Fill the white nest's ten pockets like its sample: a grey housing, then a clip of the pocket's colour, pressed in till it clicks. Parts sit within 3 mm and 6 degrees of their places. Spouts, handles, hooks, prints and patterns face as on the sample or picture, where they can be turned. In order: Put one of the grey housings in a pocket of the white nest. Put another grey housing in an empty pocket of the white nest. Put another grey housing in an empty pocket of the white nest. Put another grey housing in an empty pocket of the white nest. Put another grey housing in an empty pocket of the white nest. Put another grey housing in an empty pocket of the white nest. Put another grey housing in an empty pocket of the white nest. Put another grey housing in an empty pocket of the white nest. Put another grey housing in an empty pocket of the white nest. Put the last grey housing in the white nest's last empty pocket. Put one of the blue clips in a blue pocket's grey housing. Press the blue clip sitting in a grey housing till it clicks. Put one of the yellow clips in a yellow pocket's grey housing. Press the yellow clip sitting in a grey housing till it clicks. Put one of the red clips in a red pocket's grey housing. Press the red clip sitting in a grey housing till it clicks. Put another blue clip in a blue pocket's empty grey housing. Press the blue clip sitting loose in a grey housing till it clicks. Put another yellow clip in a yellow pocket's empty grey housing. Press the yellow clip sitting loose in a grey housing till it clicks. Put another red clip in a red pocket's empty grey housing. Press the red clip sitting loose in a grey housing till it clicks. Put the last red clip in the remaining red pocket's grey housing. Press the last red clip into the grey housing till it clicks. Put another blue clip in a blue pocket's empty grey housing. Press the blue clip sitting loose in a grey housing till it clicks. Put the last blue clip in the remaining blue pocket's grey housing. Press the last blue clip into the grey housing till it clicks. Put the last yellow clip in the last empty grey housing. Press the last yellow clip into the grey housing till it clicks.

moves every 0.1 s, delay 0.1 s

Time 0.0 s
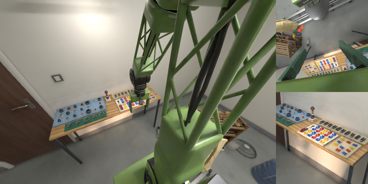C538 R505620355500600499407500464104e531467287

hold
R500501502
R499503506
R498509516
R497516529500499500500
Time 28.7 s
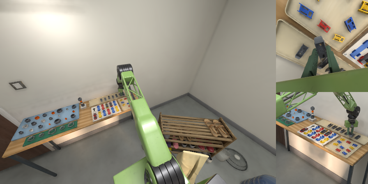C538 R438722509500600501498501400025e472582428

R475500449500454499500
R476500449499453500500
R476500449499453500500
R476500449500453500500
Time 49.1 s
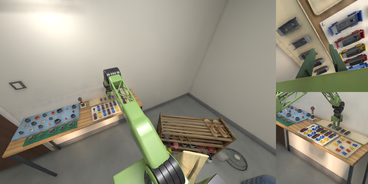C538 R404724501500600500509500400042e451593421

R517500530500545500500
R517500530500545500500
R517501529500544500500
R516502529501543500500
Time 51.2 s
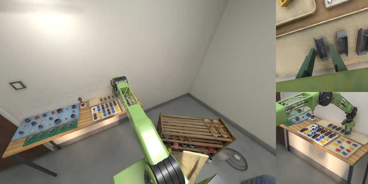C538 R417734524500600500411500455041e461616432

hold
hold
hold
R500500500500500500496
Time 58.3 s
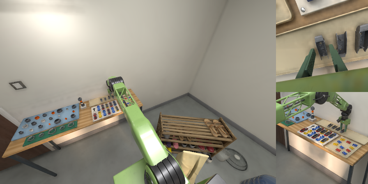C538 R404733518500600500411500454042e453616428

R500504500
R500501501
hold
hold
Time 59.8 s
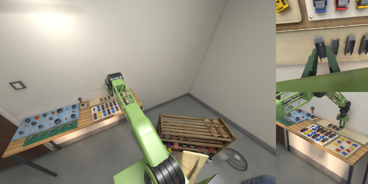C538 R403723511499600500426500433025e452601424

R496499460500456500500
R496500460499456500500
R496500460499456499500
R495500460500456499500
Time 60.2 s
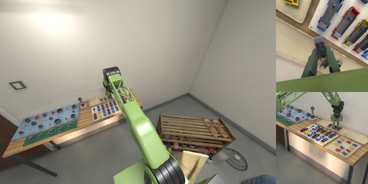C538 R402723495500600500480500402025e449586418

R496500461500455500500
R496499461500455500500
R496500460499456500500
R495499460500456499500
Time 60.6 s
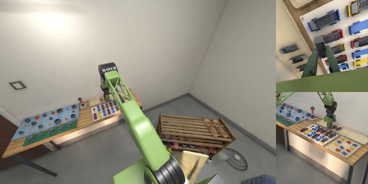C538 R400723475500600501551501414025e444574409

R496500461500456499500
R495500461500456500500
R496500461499456500500
R496500460499455500500
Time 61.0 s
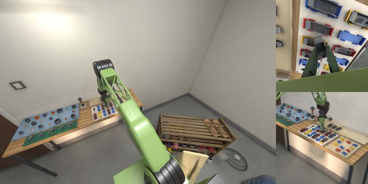C538 R398723459500600501593501463025e440566402

R496500460500455499500
R497502463500458500500
R496505466500462500500
R497508475500471500500
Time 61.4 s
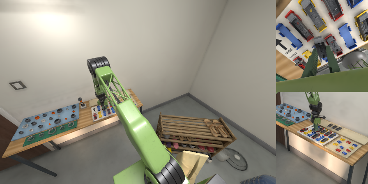C538 R397723442500600500597500525025e435561395

R498509485500483500500
R499508494499493500500
R500505498
R500502500
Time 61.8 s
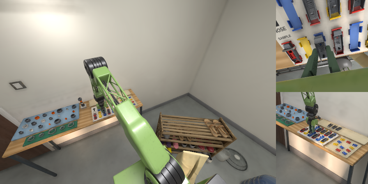C538 R396727437500600500589500546025e433562394

hold
hold
hold
hold
hold
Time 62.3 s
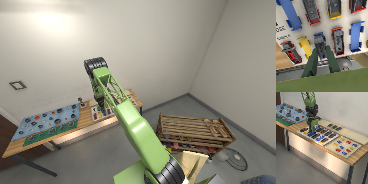C538 R396727437500600500589500546025e433562394

R501503500
R501506500
R501509500
R500510499
R500509500
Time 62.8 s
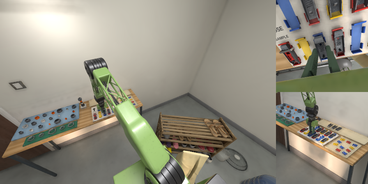C538 R397729437500600500589500546025e433564395

R500507500
R501504501
R500502500501500500511
hold
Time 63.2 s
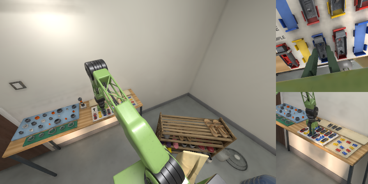C538 R397732437500600500589500546025e432566396

hold
hold
hold
hold
R500496500
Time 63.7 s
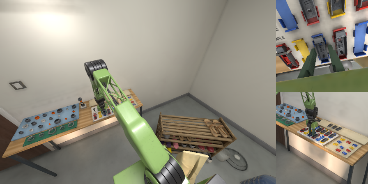C538 R397732437500600501589500546036e432566396

R500490501
R500482503500503500500
R500479507499509500506
R499484517499521500500
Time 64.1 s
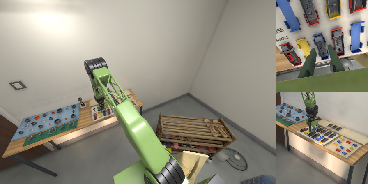C538 R397726438500600500591500541040e434562395

R498492528500533500500
R498498534500540500500
R498499536500543500500
R498500537500545500500
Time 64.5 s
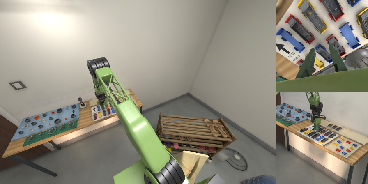C538 R396724451500600500599500487042e437565399

R497501536500545500500
R497500536500544500500
R498500536500544500500
R498500537501545500500
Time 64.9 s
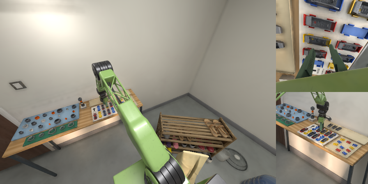C538 R395724465500600499576499435042e439571404

R497500536501545500500
R497501537500544500500
R498501537500544501500
R498501536501544500500
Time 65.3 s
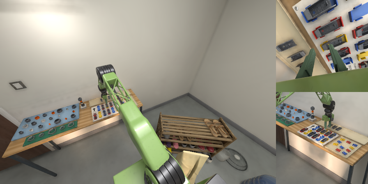C538 R393724482500600499512499401042e442583412

R497499536501544500500
R497500535500543500500
R498500535500543501500
R498500535501542500500
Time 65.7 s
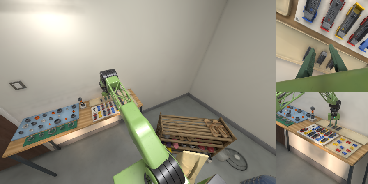C538 R392724497500600499451500413042e444595417

R498502534501541500500
R498505532500539500500
R499507526500532501500
R499510516501519500500
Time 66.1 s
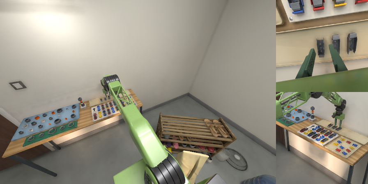C538 R391725511500600499412500452042e445611422

R499509507501509500500
R499506502
R500503500
hold
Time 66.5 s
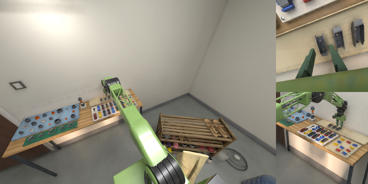C538 R391728513500600500409500460042e445615423

hold
hold
R500502500
R500506500
R500512499
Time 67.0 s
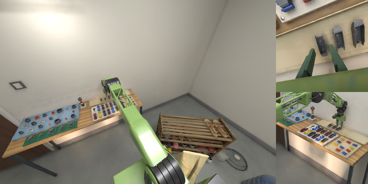C538 R391729512500600500409500459042e445616423

R499515499
R499513499
R500508500500500500479
R500503501
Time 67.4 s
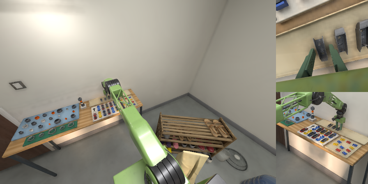C538 R390734512500600500409500459042e445619423

hold
hold
R500500500
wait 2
R500496500
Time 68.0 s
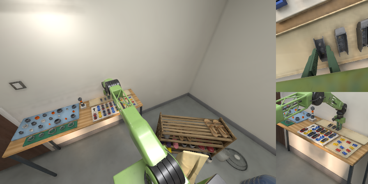C538 R390734512500600500409500459025e444620424

R500491500
R501480498
R503473493
R509475481
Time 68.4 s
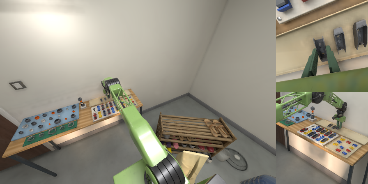C538 R391727511500600500409500459025e445612423

R515484468500499500500
R519492458
R522496452499498500500
R524500449
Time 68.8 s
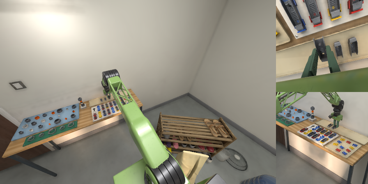C538 R399723495500600501409500458025e447588417

R525500447499499500500
R524499447500499499500
R524500447500498499500
R524501447
